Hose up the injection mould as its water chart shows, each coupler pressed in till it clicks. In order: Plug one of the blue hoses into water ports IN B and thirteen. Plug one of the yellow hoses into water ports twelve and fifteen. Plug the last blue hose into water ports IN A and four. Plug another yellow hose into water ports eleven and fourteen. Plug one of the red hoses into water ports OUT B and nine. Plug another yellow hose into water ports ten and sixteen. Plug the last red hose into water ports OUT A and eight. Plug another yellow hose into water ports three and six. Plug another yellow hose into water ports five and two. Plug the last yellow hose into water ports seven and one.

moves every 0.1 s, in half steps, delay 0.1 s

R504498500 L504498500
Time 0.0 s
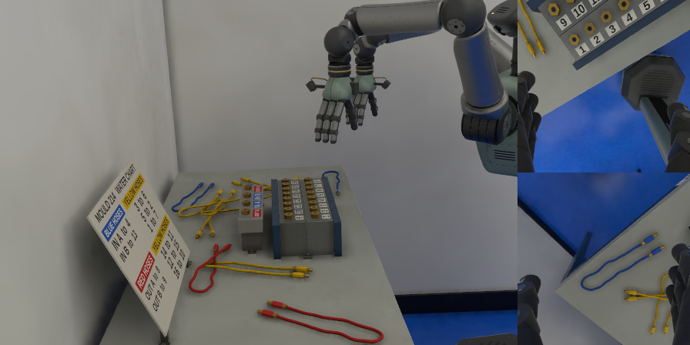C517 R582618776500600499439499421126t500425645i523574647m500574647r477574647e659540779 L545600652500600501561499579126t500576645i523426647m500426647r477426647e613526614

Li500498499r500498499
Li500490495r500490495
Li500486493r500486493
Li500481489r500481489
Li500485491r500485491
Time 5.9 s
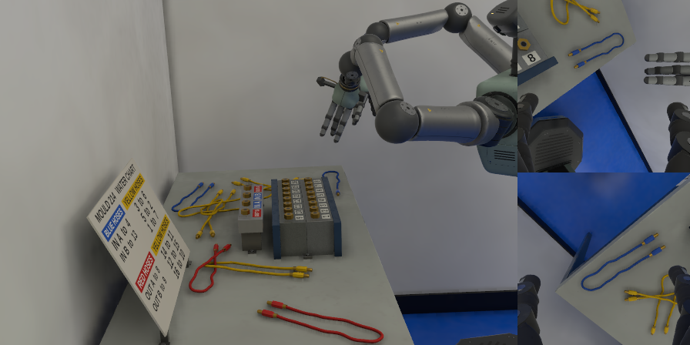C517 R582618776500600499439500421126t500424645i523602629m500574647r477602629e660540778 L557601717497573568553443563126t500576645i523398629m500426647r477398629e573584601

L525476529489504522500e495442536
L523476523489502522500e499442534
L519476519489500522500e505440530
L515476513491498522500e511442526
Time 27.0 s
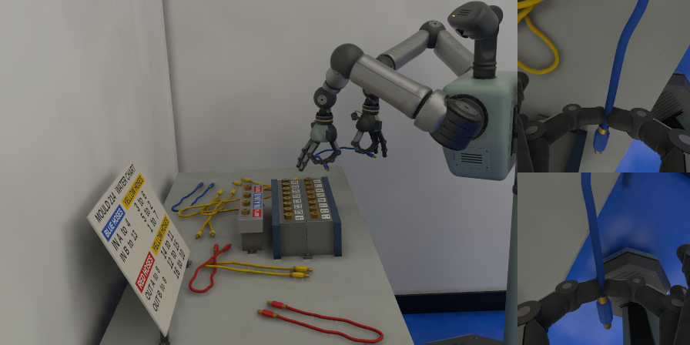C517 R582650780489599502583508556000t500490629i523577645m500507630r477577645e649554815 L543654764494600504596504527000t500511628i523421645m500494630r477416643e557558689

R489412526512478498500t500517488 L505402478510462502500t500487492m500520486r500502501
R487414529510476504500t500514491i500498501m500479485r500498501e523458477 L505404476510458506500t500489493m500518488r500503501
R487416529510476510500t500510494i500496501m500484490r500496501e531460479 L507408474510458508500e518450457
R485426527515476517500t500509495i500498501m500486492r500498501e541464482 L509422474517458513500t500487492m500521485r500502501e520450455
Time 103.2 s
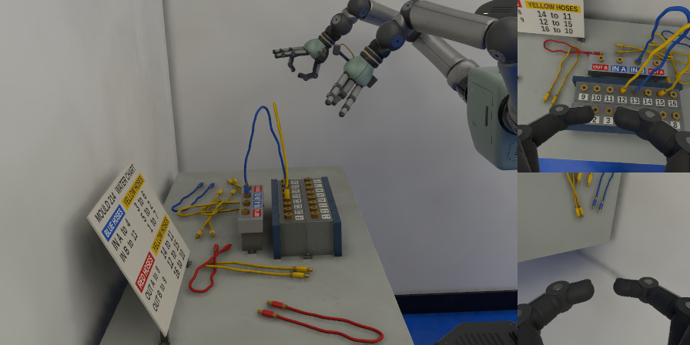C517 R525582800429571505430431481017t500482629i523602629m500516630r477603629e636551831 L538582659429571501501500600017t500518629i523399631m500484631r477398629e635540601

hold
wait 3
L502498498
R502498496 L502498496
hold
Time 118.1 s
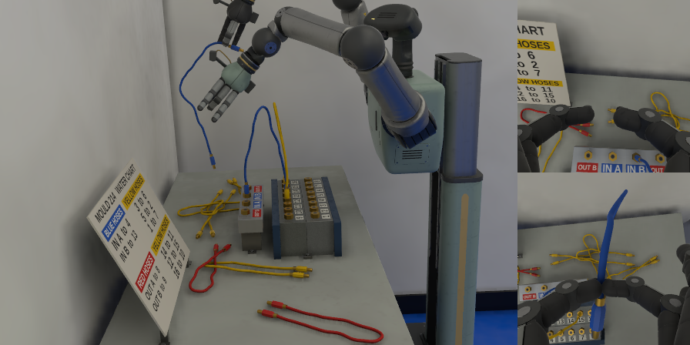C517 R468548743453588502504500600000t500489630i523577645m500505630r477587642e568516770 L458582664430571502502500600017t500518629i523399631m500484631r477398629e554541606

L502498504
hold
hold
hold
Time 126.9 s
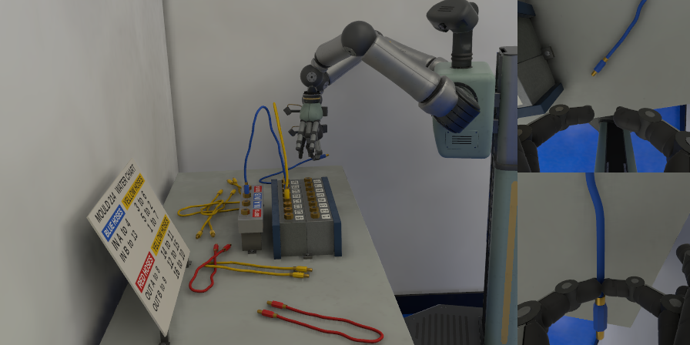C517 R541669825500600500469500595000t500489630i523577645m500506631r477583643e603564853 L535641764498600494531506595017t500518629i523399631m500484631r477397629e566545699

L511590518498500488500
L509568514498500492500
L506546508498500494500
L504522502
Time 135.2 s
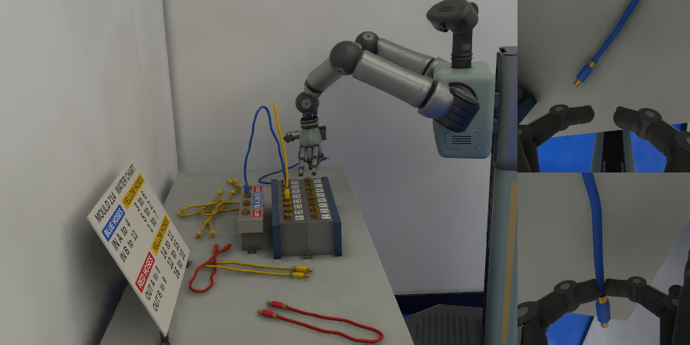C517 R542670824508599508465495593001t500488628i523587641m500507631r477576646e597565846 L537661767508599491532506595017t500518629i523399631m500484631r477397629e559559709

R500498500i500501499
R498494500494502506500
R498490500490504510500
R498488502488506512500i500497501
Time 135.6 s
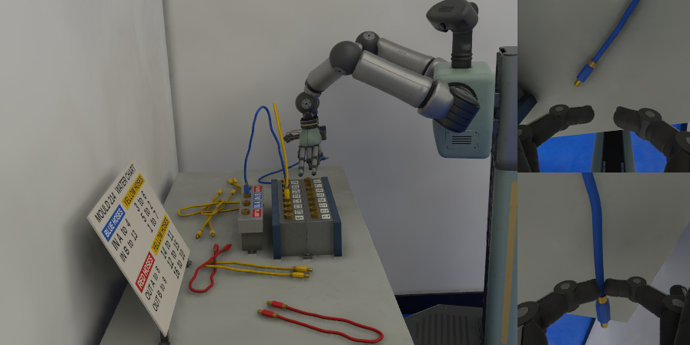C517 R541670825505600505466497594001t500488628i523588640m500507631r477577646e598565847 L536661767508599491532506595017t500518629i523399631m500484631r477397629e559559709

R500490500490504508500i500496502
R500494498494502504500i500495503
Ri500495503
Ri500496502
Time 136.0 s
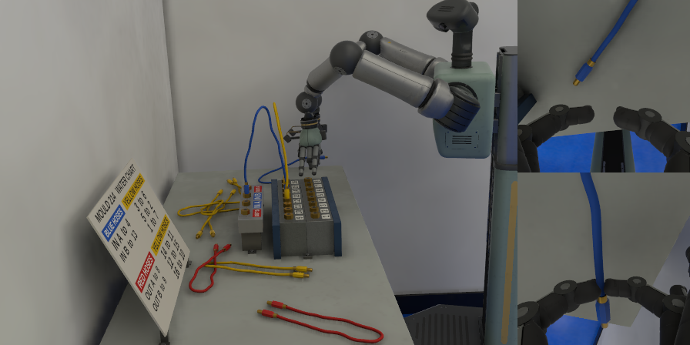C517 R540668825500600500468500595001t500488628i523584643m500507631r477577646e602565853 L537661767508599491532506595017t500518629i523399631m500484631r477397629e559559708

Ri500498501
Ri500499500
Ri500499500 L500500498500504500500
L492510496502514500500
Ri500498501 L480522493502526500500
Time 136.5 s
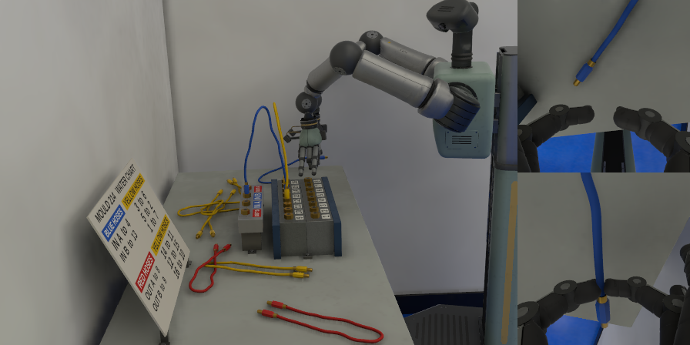C517 R540668825500600499468501595001t500488628i523580644m500507631r477577646e602565853 L536661767508599491533506594017t500518629i523399631m500484631r477397629e559559709

L472532491500538500500
L470538491500540500500
L476542495500532500500e489534514
L486542495500522502500e482544509
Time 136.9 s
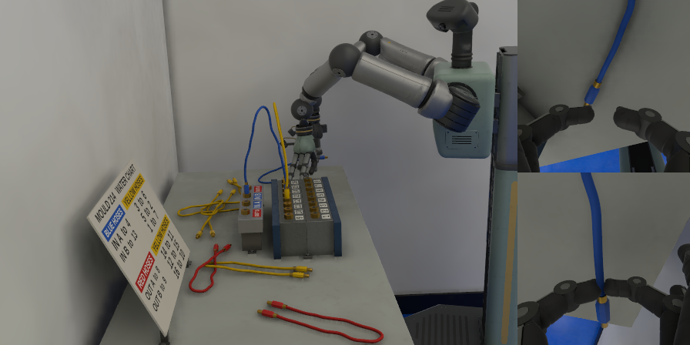C517 R540669825500600500468501595001t500488628i523578645m500507631r477577646e602565853 L531668766506599490555505583017t500518629i523399631m500484631r477397629e558562712

L494548496500512500500
L498548498
L502546498e488540504
R502498500 L502538498500500502500e486544499
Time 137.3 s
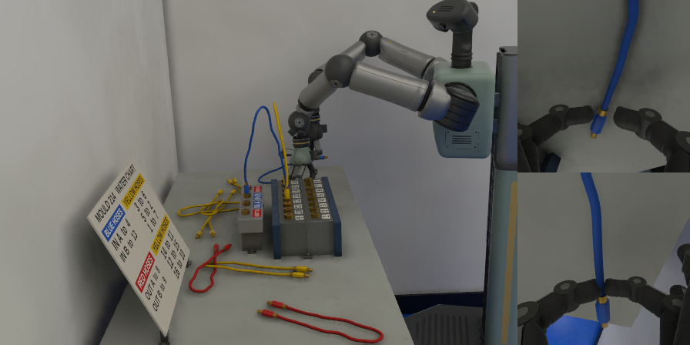C517 R540669825500600500468500595001t500488628i523578645m500507631r477577646e602565853 L528678765505599489564505577017t500518629i523399631m500484631r477397629e555570713

L502522498
Lt500498501i500498498m500502500
Lt500497502m500504501
hold
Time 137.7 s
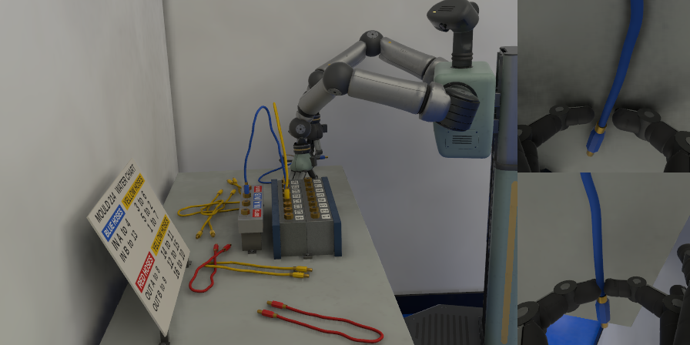C517 R541668825500600500468500595001t500488628i523578645m500507631r477577646e602565853 L528683766504599489564505577015t500517627i523399631m500484630r477397629e553575713

Lt500497502m500504501
Lm500504501
Lt500498502m500504501
Lt500498502m500504501
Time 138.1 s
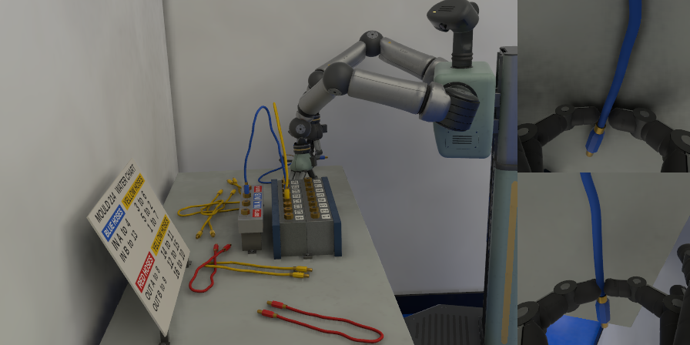C517 R540669825500600499468501595001t500488628i523578645m500507631r477577646e602565853 L528683766504599490564505577007t500513627i523399631m500489630r477397629e553575713

Lt500497501m500505500
Lt500497501m500505500
Lt500501500i500498498m500502499
Lt500498499i500500499m500505497r500502502
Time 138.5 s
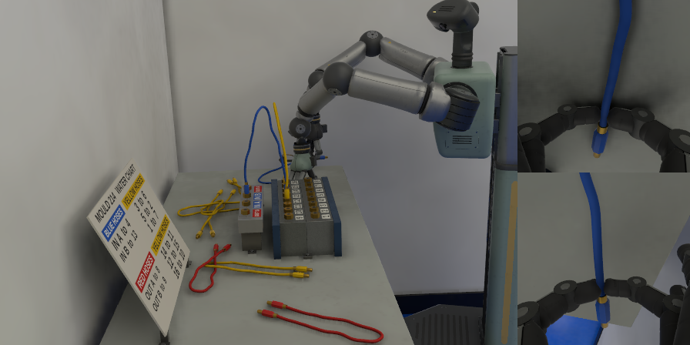C517 R540669825500600500468501595001t500488628i523578645m500507631r477577646e602565853 L528683766504599490564505577004t500512628i523399631m500490631r477397629e553575713

Lt500496498i500503503m500508495r500506505
Li500506505m500509496
Li500507505r500506505
Li500508506r500506505
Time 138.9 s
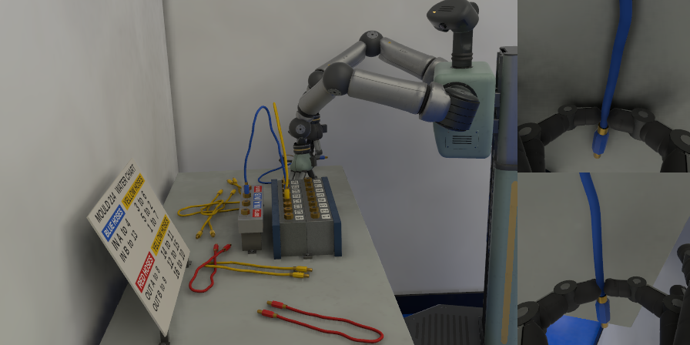C517 R540669825500600500468501595001t500488628i523578645m500507631r477577646e602565853 L528683766504599489564506577004t500512627i523401633m500491630r477402633e553575713

Lr500506505
Lr500506504
R500494498 L504500496t500494498m500511494r500503502
R502480496502504502500 L504476498504498502500t500489494m500519487r500501501
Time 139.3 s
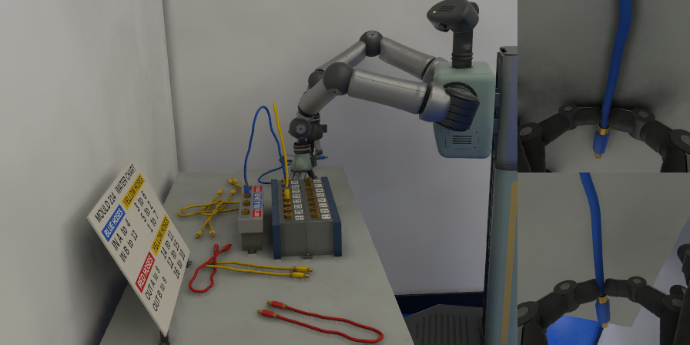C517 R540668825500600500468501595001t500488628i523578645m500507631r477577646e602565853 L528683766504599489564506577003t500512627i523403634m500491630r477408638e553575713

R502460496502508504500 L504444500508494504500t500484490m500526480r500503502
R504440494500512506500e518468497 L502410500510490508500i500505504
R506428492500516506500 L504392502510490510500t500484490i500504503
R504422492502518508500 L502382504510490512500i500502501r500502501
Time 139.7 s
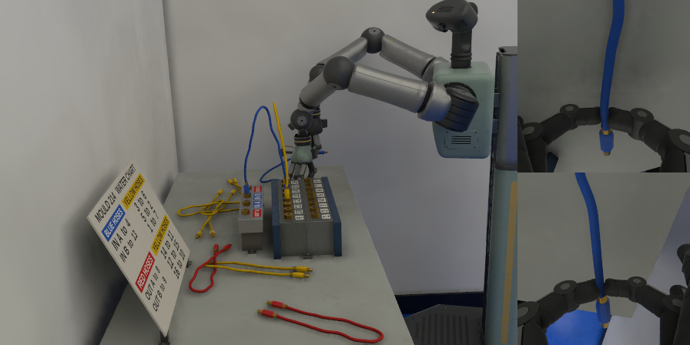C517 R540661824498600500473499596001t500488628i523578645m500507631r477577646e605561853 L528673766501600493560505580001t500511627i523409639m500492629r477411640e554568707

R504420492502518508500 L502382504510488512500t500487492i500501501m500521485r500503502
R502414492500520508500 L502382506510486510500t500491495i500501501m500517490r500505503
R502408490500524510500 L500382506508484510500t500493497m500513493
R504402488500528512500 L502384508506482510500r500501501e540438494
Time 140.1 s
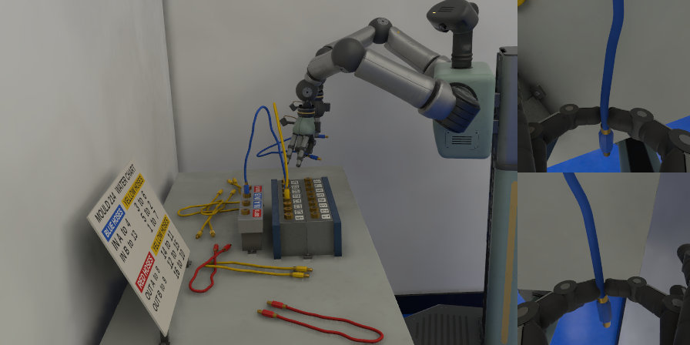C517 R541644823492600502488497599001t500488628i523578645m500507631r477577646e611552853 L528647767492600501553503585002t500511627i523413641m500492630r477414642e560555698

R506400488501530516500t500509495m500485490 L502388510509480514500t500492496i500498499e548432498
R508416488503528528500m500486491 L504408510511480526500m500514491r500499499e541444482
R508436488506528542500 L506430508516480539500r500497498e531462471
R506456488508524552500 L506454506522482549500e523474465
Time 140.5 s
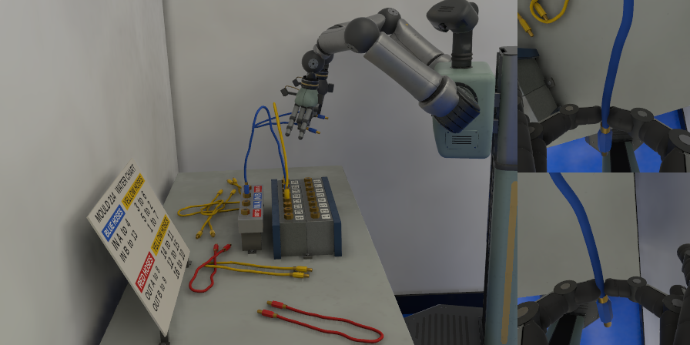C517 R541624820479598505509497600001t500488628i523578645m500507631r477577646e620544854 L528624770479598506539503592002t500512628i523413641m500492631r477415643e569541695

R502462490508520558500 L500462506524486553500r500500499
R490448496508514558500 L488450504522490553500r500501500
R478432507508508550500 L476434505518494547500r500502501
R469422513510502544500e526486501 L466422505516498543500r500505502
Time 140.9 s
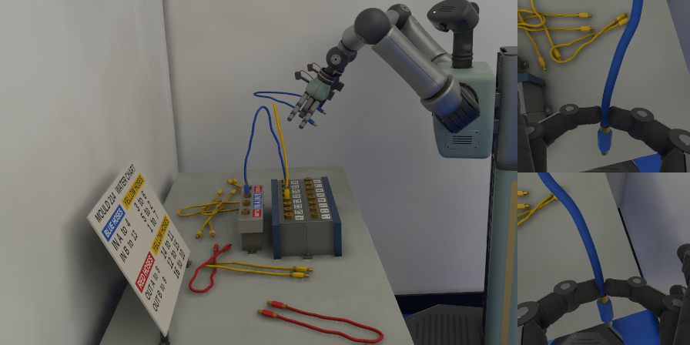C517 R540613819443581516526499597001t500488628i523578645m500507631r477577646e630542860 L526613771443581516528501596002t500512629i523412641m500492631r477415642e574535689

R465416515512500542500 L460418504514500539500
R465414515512500540500m500485490 L458416504512500540500t500491494m500515490r500504502
R463414515511500538500t500511494m500482488 L458414504512500540500t500489493m500518488r500503502
R463414517511500538500t500509495i500499500m500485490 L460414506511500538500t500487492m500520486e518486499
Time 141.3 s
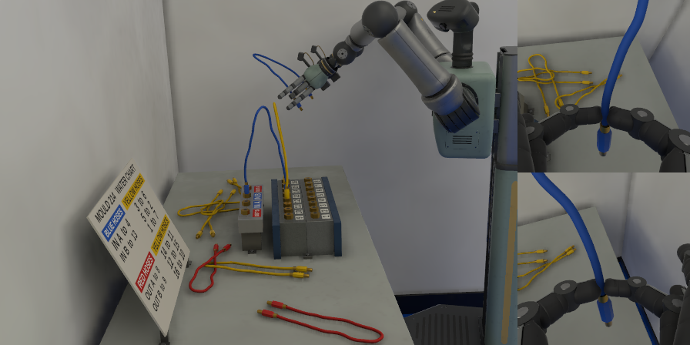C517 R532595823421558522527500596001t500488628i523578645m500507631r477577646e635539861 L517595773421558522527500596002t500512629i523412641m500492630r477419644e579531687

R463414517512500540500t500511493m500482488 L460416504511500538500t500486491m500522484e508496498
R467422517511500538500t500513492m500480485 L462420504511500536500t500484489m500524481r500501500e498502498
R471432515509502532500t500515491m500477483 L466432501511500532500t500483488m500527479
R478448509507500524500t500516489i500501500m500475480 L474448501509500526500
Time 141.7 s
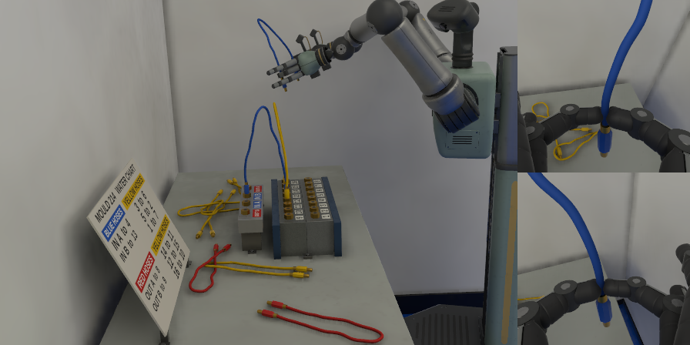C517 R523577827409532525527500596000t500489628i523577645m500507630r477577646e637540862 L508577774409533526527500596001t500511628i523412641m500492630r477422645e581529686

R486464505507500516500t500517488m500473478 L484464501505500518500t500483488
R494480502502500510500 L494480500
R500492498500500504500
Rt500514491i500498500m500478484r500499500 L504498498502500502500t500484489m500524481r500501500
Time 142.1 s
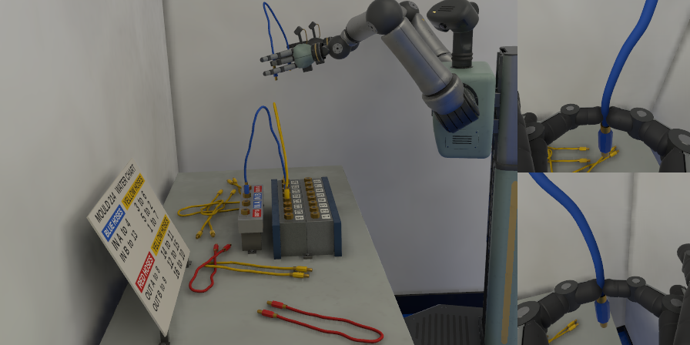C517 R519568829406519527527500596000t500489628i523578645m500506630r477577646e637540862 L504568775406519527527501596001t500511628i523412641m500493630r477422645e582529685

Rt500511493i500497501m500482488r500498501 Lt500487492i500501501m500520487r500503501
Rt500508495i500497501m500486491 Lt500491495i500502501m500515491r500504502
Ri500499500m500486491r500499500 Lt500492495i500501501m500514492r500502501
Rt500509495i500501500r500500499 Lt500491495i500499499r500499500
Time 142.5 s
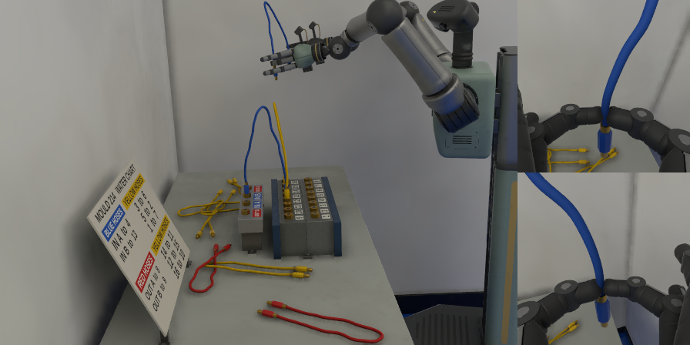C517 R519568828406519527527500596000t500489629i523575646m500507631r477576646e637540862 L504568775405518527527500596002t500512629i523413641m500492631r477424646e582529686

Ri500502499r500501499 L502498498
Rr500502499 Lr500498499
Li500502501
Ri500501500 Li500503502
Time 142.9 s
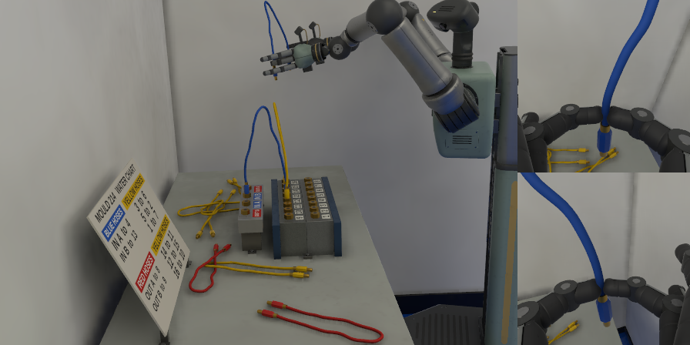C517 R519568828406519527527500596001t500488629i523576645m500507631r477576645e637540862 L504568775405518527527500596002t500512629i523413641m500492631r477423646e581529686

Li500504502
Li500502501
hold
Li500502501
B498502502
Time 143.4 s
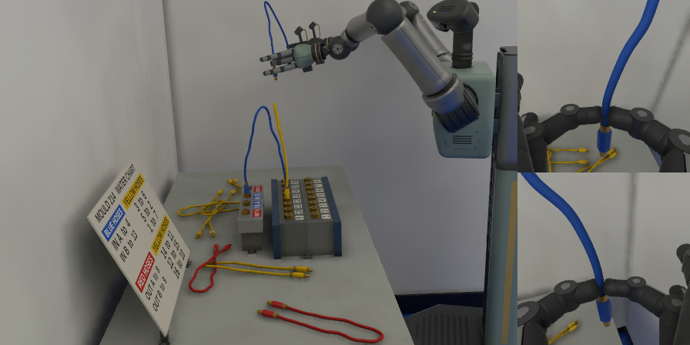C517 R519568828406519527527500596001t500488629i523577645m500507631r477577645e637540862 L504568775405518527527500596002t500512629i523417643m500492631r477423645e581529686

B492509507
B483518514
Li500501500 B474527522
L507494484502500500500 B467535529
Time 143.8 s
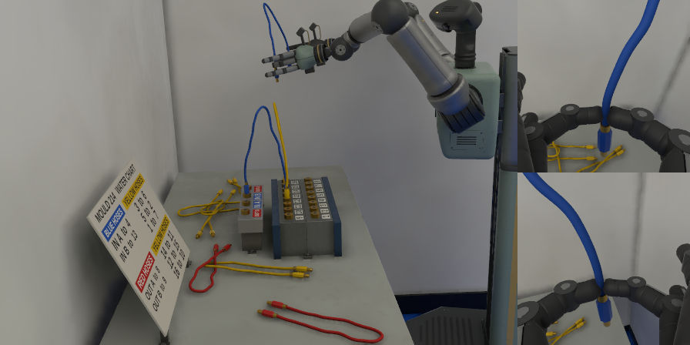C517 R519569819405520524524500597001t500488629i523577645m500507631r477577645e637540857 L506569765405519524525501597002t500512629i523418644m500492631r477423645e585529679

Li500501500 B461541533
Li500503501 B457544536
B456545538
B457544537
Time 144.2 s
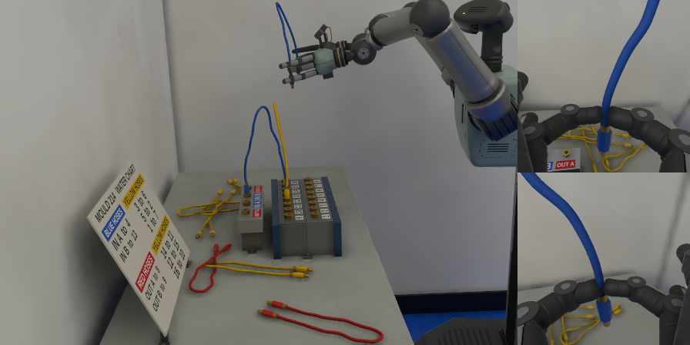C517 R525568780403519514514500599001t500488629i523577645m500507631r477577645e637540833 L517568724403519514514500599002t500512629i523421645m500492631r477423645e603529651

B459542535
B463538532
B470531526
B478524520
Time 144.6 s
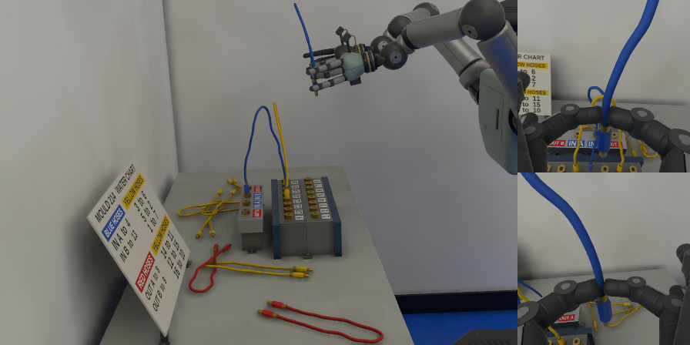C517 R535568744402519504504500600001t500488629i523577645m500507631r477577645e640540807 L532568688402519504504500600002t500512629i523422645m500492631r477423645e626529623

B486515512
hold
hold
hold
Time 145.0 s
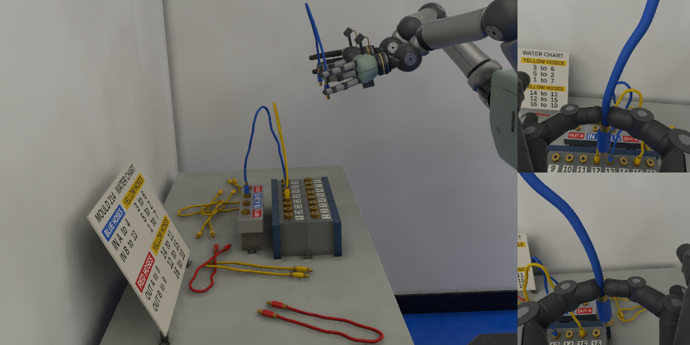C517 R538568733402519502501500600001t500488629i523577645m500507631r477577645e642540797 L537568677402519502502500600002t500512629i523422645m500492631r477423645e635529612

hold
hold
hold
hold
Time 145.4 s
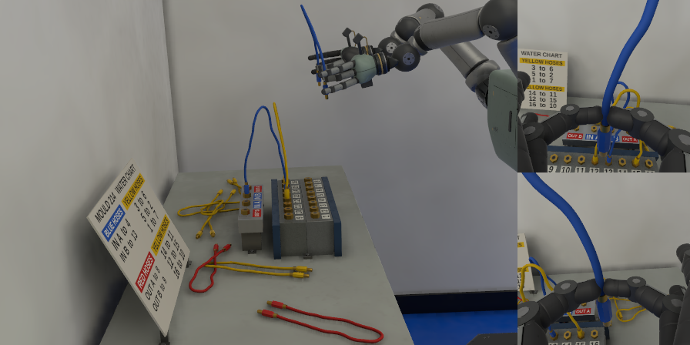C517 R538568734402519501501500600001t500488629i523577645m500507631r477577645e642540798 L537568678402519501501500600002t500512629i523422645m500492631r477423645e635529613

hold
hold
hold
R504496498
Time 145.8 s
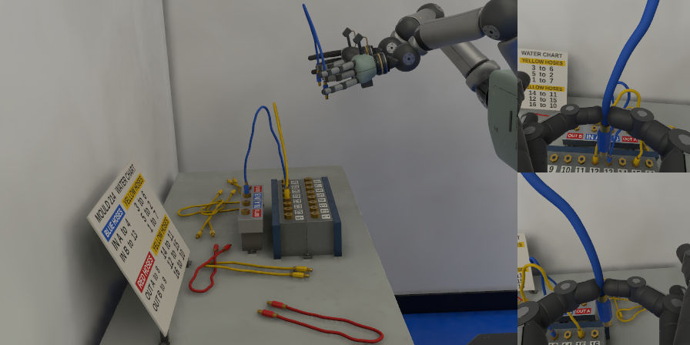C517 R537569735402519501501500600001t500488629i523577645m500507631r477577645e642540798 L536568678402519501501500600002t500512629i523422645m500492631r477423645e635529613

hold
hold
hold
R496524494 L484516493500504500500
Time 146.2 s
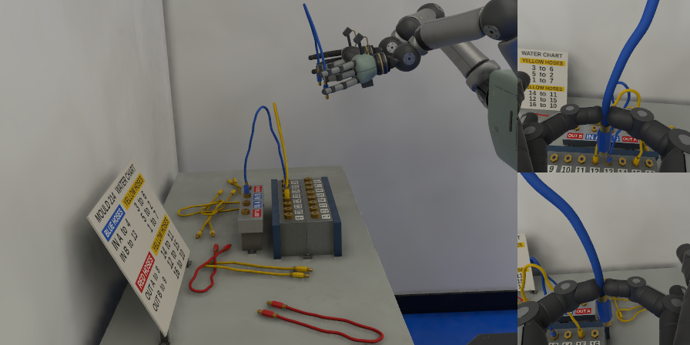C517 R538568734402519501501500600001t500488629i523577645m500507631r477577645e643540798 L537568678402519501501500600002t500512629i523422645m500492631r477423645e635529613

R485552487 L463536487500510498500
R475580479500498500500 L443558480500516496500t500490494m500515490r500499500
R469594475 L429570475500518496500t500488493m500518488
R469602475500498498500e445534476 L425574475500520498500t500486491m500520485e464560443
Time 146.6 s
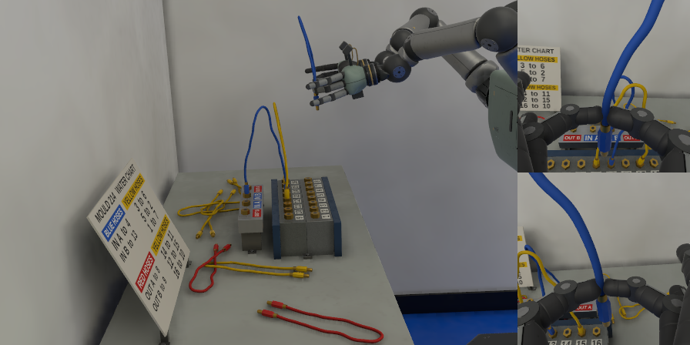C517 R533581732402519501501500600001t500488629i523577645m500507631r477577645e637543796 L527578676403521509509500600002t500512629i523422645m500492631r477422645e630535606

R471606475e445538474 L423576475500522498500t500485490m500523483e461576437
R471606475500496500500e445544474 L425574475502524500500t500483488m500525480e460588440
R469606475 L423578475502522502500t500482487m500527478e458594452
R469598479t500510494m500484490r500501500 L423576481500520502500e457592470
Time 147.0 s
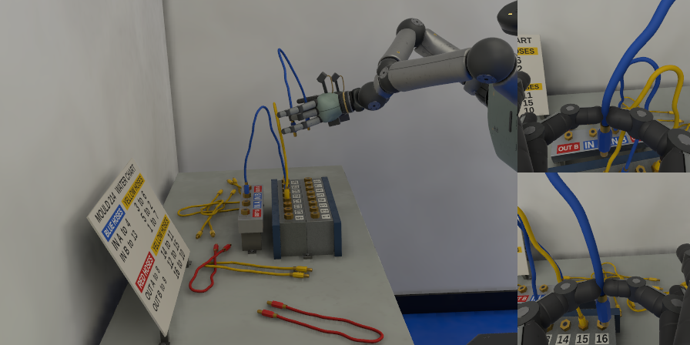C517 R526605726402520499499500600001t500488629i523577645m500507631r477577645e625551790 L510594671405522524524500597001t500511629i523422645m500493630r477422645e622550594

R471586483t500512493m500482488e457552482 L428574489500518502500
R478564489500498500500t500514491m500480485e468554497 L438564498502512504500
R482548495t500515490m500477483e478542499 L448556508502508504500
R482536499t500516489m500475480e482532497 L453552516
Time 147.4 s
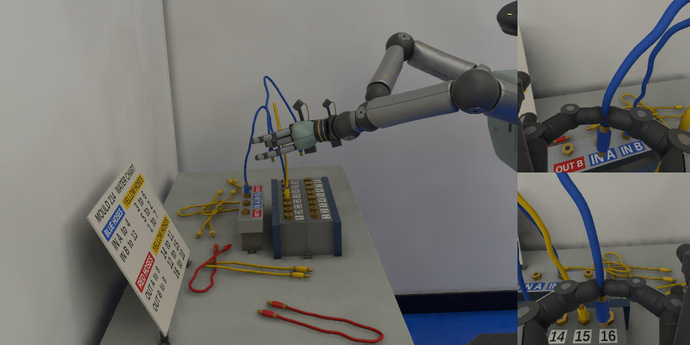C517 R519622722402521499499499600000t500489629i523577645m500507631r477578645e616562786 L495610669408521533534500594001t500511629i523422645m500493630r477422645e614566592

R482532499t500513491i500499500m500479485r500498501e484534499 L451554516500502500500
R480526501t500510494i500497501m500484490r500496501 L451554518
R480526501t500509495i500498501m500486491r500498501 L451554518
R480524499i500501500e488524492 L453554520
